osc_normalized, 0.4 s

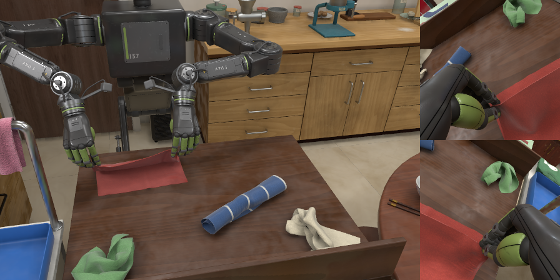R 525 -184 871, 0 17 -99, 100 4 1, 0, tips 14 44 124, 22 50 125, 4 50 125, -13 47 122, -27 49 110. L 515 42 866, 0 -17 -98, -100 -1 0, 0, tips 16 -37 125, 22 -51 126, 3 -46 125, -13 -47 121, -28 -49 109. Base. Camera 1421 -54 1496, -82 18 -54, 20 98 1

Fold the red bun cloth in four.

[0.120, 0.012, -0.102, -0.011, 0.028, 0.014, 1.00, 0.000, 0.000, 0.000, 0.000, 0.000, 0.000, 0.000, 0.000, 0.000, 0.000, 0.000, 0.000, 0.000, 0.000, 0.000, 0.106, 0.003, -0.108, 0.001, 0.019, 0.013, 0.99, 0.000, 0.000, 0.000, 0.000, 0.000, 0.000, 0.000, 0.000, 0.000, 0.000, 0.000, 0.000, 0.000, 0.000, 0.000, 0.000, 0.000, 0.000]
